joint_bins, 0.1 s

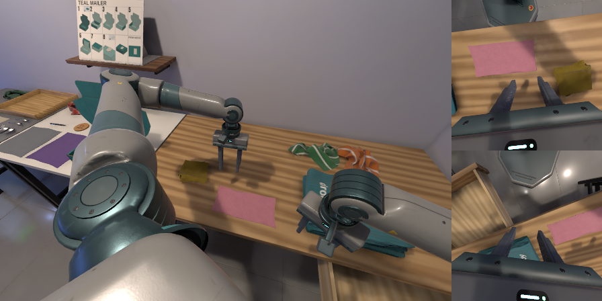R joints 79 6 -87 121 -107 98 -72, 423 81 978, 13 4 -99, -10 99 3, 59. L joints 96 80 -110 119 89 -78 -102, 430 460 936, -8 -5 -100, -63 78 1, 59. Torso joints 763. Base. Head 52 42. Camera 107 69 1495, 45 58 -67, 79 -62 0

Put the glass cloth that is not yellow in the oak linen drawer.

127 119 124 121 123 125 121 117 127 124 126 126 129 131 130 117 128 128 128 128 128 128
